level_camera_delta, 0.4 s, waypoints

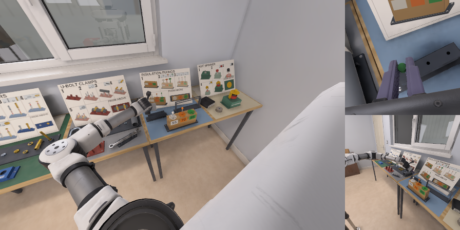R -168 537 639, -8 71 70, 99 0 11, 12. Base. Camera 640, 0 68 73, 100 0 0

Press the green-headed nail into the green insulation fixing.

R500473500500500500488
